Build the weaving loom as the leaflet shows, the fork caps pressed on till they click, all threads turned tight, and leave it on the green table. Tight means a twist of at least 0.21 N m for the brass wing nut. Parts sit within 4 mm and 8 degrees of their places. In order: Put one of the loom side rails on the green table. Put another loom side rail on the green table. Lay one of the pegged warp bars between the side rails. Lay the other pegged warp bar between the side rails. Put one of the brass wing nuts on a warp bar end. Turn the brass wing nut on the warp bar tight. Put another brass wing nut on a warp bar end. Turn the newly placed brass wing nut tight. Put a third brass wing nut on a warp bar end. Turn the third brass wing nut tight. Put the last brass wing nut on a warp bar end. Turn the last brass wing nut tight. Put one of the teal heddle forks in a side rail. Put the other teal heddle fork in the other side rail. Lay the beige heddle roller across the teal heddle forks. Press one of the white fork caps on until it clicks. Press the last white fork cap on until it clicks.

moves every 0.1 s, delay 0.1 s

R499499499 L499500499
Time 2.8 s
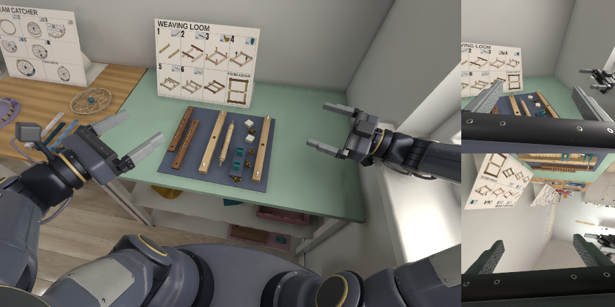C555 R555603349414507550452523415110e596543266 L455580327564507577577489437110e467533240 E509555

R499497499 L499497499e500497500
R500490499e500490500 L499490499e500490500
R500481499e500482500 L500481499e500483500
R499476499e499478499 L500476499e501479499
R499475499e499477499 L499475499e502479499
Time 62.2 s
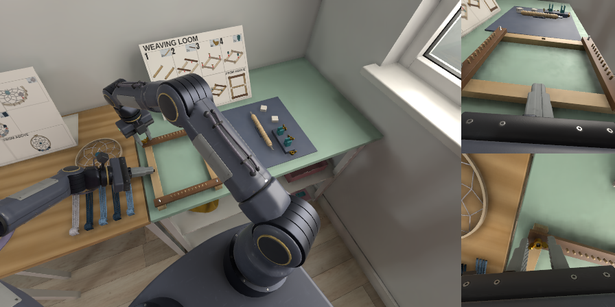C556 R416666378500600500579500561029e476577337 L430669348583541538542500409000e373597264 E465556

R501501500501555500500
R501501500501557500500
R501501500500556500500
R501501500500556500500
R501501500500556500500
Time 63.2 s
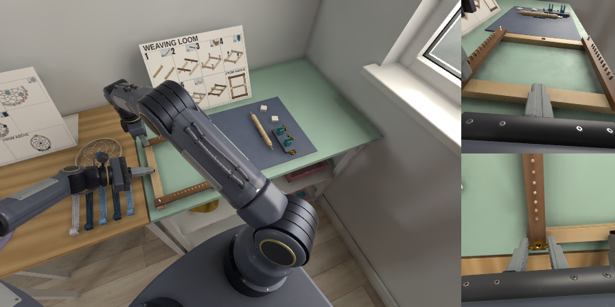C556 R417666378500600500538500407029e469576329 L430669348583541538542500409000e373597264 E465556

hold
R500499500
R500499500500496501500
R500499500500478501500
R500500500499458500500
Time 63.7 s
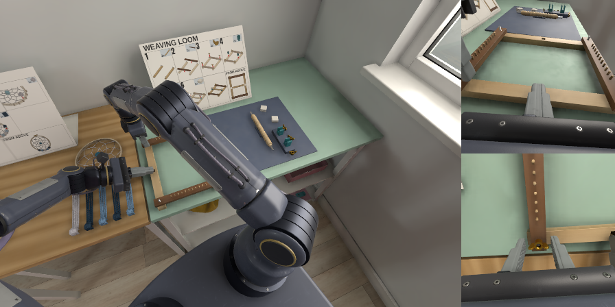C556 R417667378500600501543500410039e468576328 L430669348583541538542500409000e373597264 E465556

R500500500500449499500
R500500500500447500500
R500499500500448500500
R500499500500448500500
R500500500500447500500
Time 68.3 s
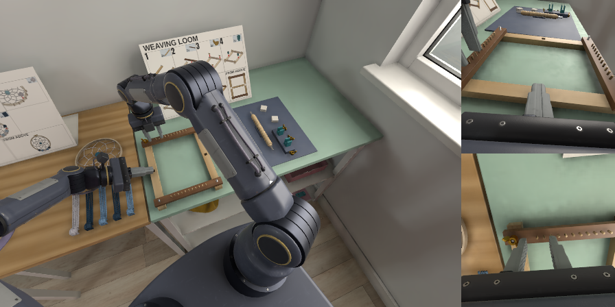C556 R427664378500600500593500537034e481568336 L430669348583541538542500409000e373597264 E465556

R489499486
R483500491
R482500497
R483500505
R486500514
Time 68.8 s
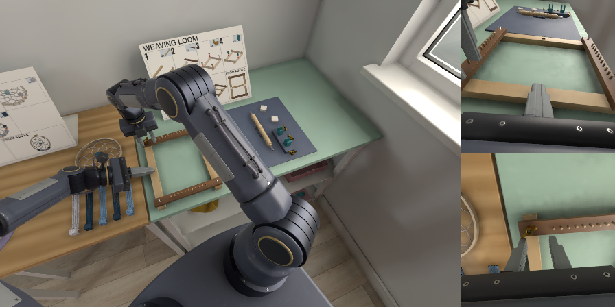C556 R420664375500600500593500537034e478570334 L430669348583541538542500409000e373597264 E465556

R490500520
R496500522
R505500518
R512500514
R516499508
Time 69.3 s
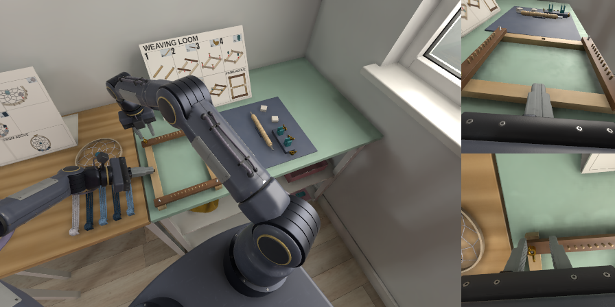C556 R418664384500600500593500537035e475579338 L430669348583541538542500409000e373597264 E465556

R518499503
R517500494
R514500485
R510500479
R505500478
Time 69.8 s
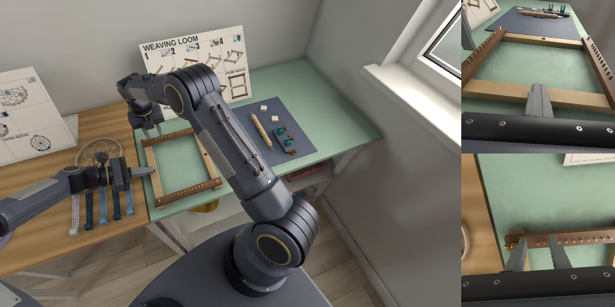C556 R427665380499600500593500537034e481570337 L430669348583541538542500409000e373597264 E465556

R496499482
R489499485
R484500491
R482500497
R482500506
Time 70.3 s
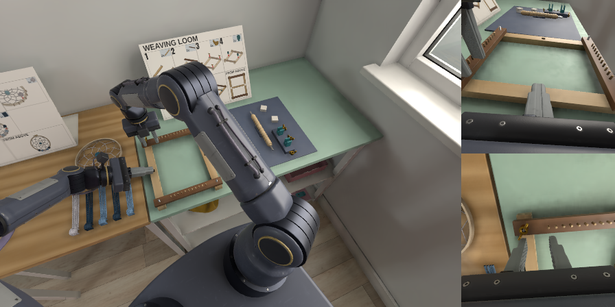C556 R422664375500600500593500537034e479569334 L430669348583541538542500409000e373597264 E465556

R486500514
R491500519
R496500521
R504500519
R512500515
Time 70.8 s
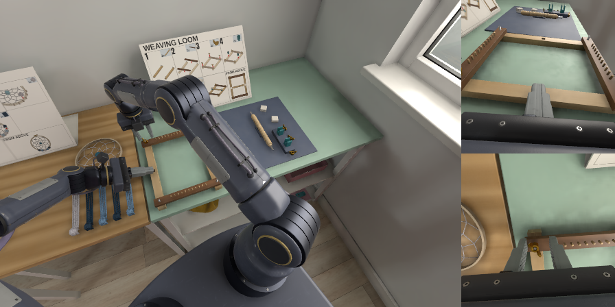C556 R417665383500600499593500537035e475578337 L430669348583541538542500409000e373597264 E465556

R517500509
R519500503
R518500493
R514499484
R509499479
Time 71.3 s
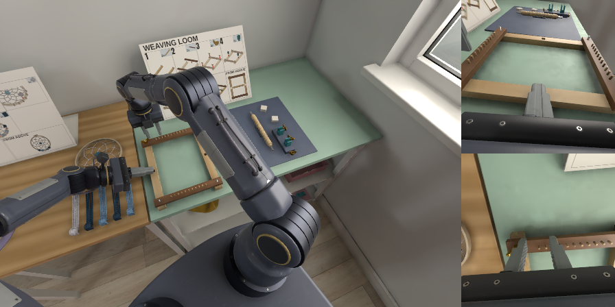C556 R425665384499600500593501537035e479574338 L430669348583541538542500409000e373597263 E465556

R505499479
R498499481
R493499484e498497496
R493498487
R495496491
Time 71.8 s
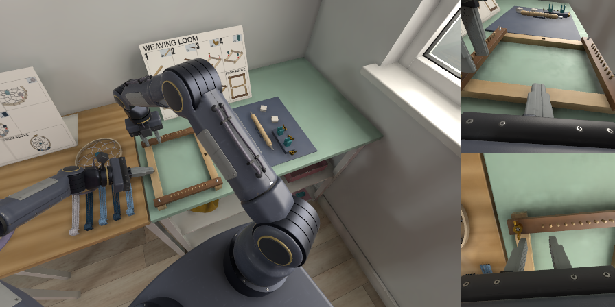C556 R425664374500600500593500537034e481567335 L430669348583541538542500409000e373597264 E465556

R490494495
R484493500
R482496510
R484499518
R491502514
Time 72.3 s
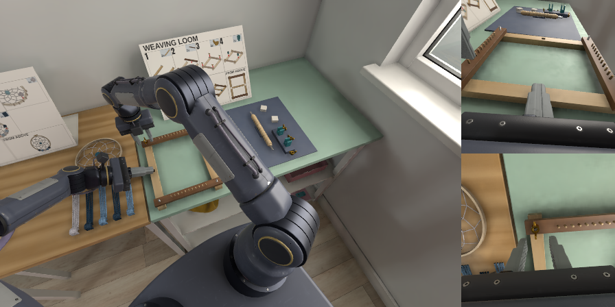C556 R418662375500600500593500537034e477570334 L430669348583541538542500409000e373597264 E465556

R497501506
hold
R501499500
R501500500
R501504500
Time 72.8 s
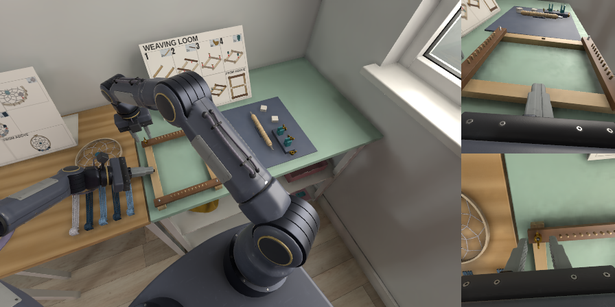C556 R417662378500600500593500537034e476575335 L430669348583541538542500409000e373597264 E465556

R500509500
R500511500
R500510500
R501506499
hold
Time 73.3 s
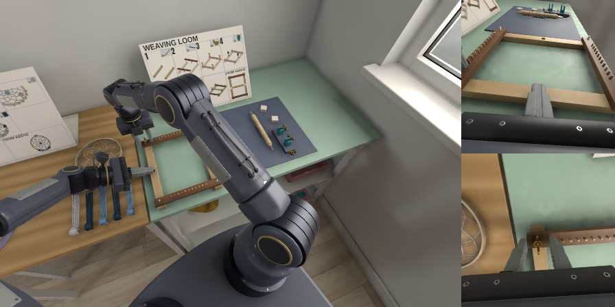C556 R417667378500600500593500537034e475577336 L430669348583541538542500409000e373597264 E465556

hold
R500500500500500500466
R500500500
hold
hold
hold
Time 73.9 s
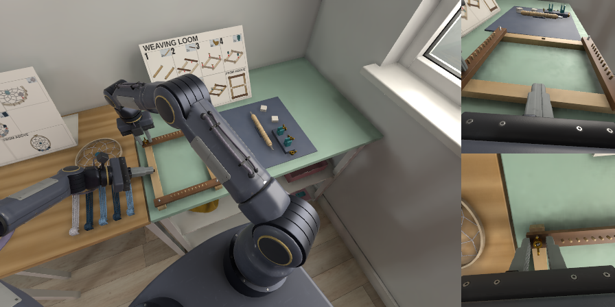C556 R417667378500600500593500537017e475577336 L430669348583541538542500409000e373597264 E465556

hold
R501499500500504500500
R501499500500522500500
R501499500500541500500
R501499500500551500500
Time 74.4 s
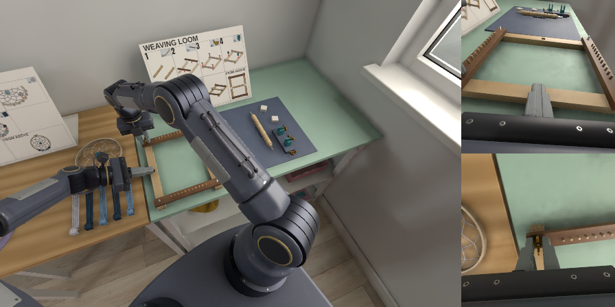C556 R417667378500600500597500524013e474576335 L430669348583541538542500409000e373597264 E465556

R501500500500553500500
R501500500500554500500
R501500500500552500500
R501500500500554500500
R500500500500552500500
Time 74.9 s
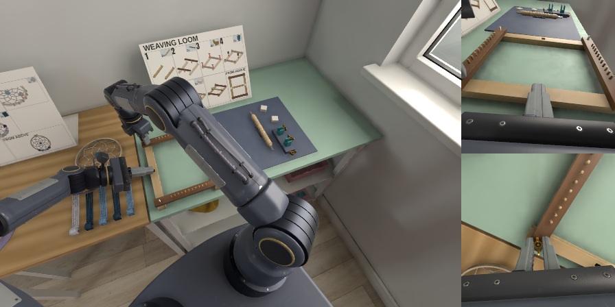C556 R417667378500600500576500435013e471576331 L430669348583541538542500409000e373597264 E465556

R500500499500545500500
R500500500500538500500
R500500500500535500500
R500500500500531500500
R500500500501521500500
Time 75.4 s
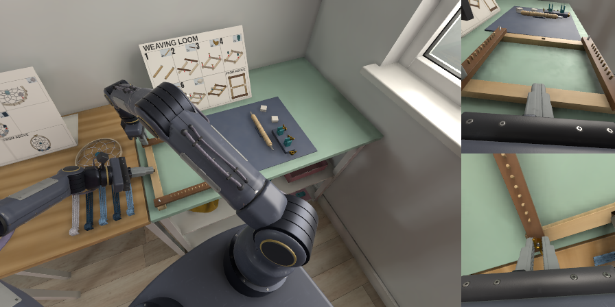C556 R417667378500600500501500400012e467577327 L430669348583541538542500409000e373597264 E465556

hold
hold
hold
R500500500500502500527
hold
hold
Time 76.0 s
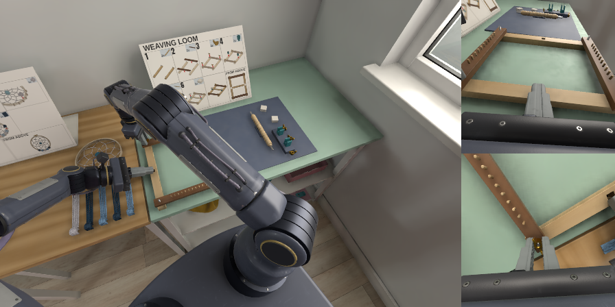C556 R417667378500600500490500401015e467577327 L430669348583541538542500409000e373597264 E465556

hold
hold
hold
R500495500
R500487500
R504476500500499500500
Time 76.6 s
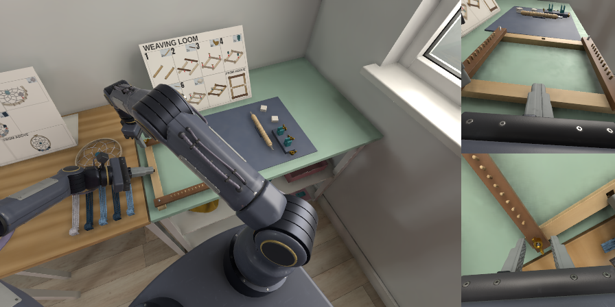C556 R417666378500600500488500401039e467576327 L430669348583541538542500409000e373597264 E465556

R511464501
R525467503500498500505
R541482506500496500500
R553494508500495500500
R557500508500495500500
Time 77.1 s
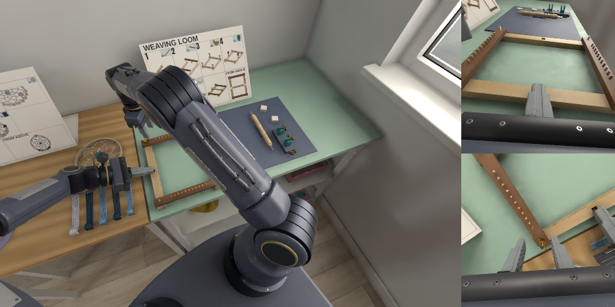C556 R427653379500600500492500400039e475564325 L430669348583541538542500409000e373597264 E465556

R556501508500496500500
R557501508500496499500
R556501507500495499500
R556501508500495500500
R557501508500495500500
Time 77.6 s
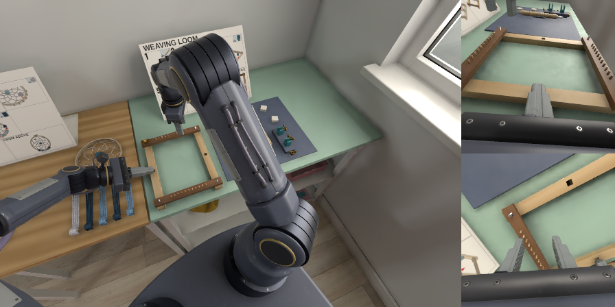C556 R457653384500600500501500400044e491552327 L430669348583541538542500409000e373597264 E465556

R556501508500495500500
R557501508500495499500
R556501508500495499500
R557501507500495500500
R556501507500496500500
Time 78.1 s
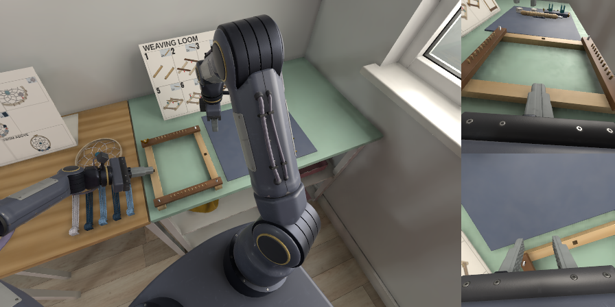C556 R487654388500600500510500401044e507547330 L429669348583541538542500409000e373597264 E465556

R555501507500496499500
R554501508500495499500
R557502508500495500500
R557501508500495500500
R555501507500495500500
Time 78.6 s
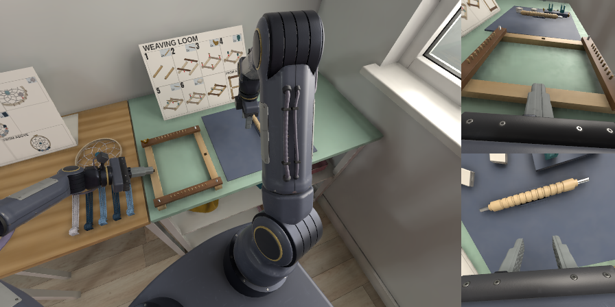C556 R517655393499600500519500402044e522546333 L429669348583541538542500409000e373597264 E465556

R555501507500495499500
R554501507500496499500
R553501508500496500500
R544501506500496500500
R532501504
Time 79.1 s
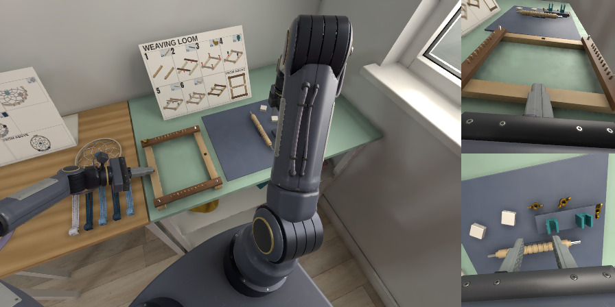C556 R547656397499600500527500404044e535549336 L429669348583541538542500409000e373597264 E465556

R516500502
hold
R500499499500499500500
hold
hold
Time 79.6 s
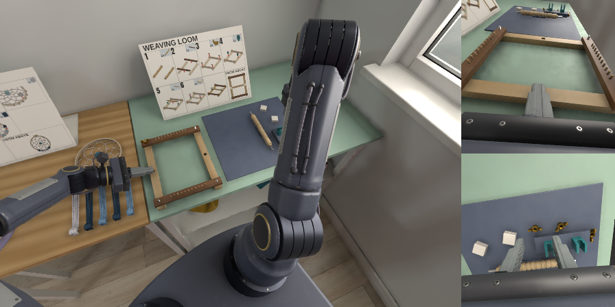C556 R556656398499600500530500405044e538551338 L429669348583542538542500409000e373597264 E465556

R499505501
R499512502500499499500
R499519503
R499523503501499499500
R499525502
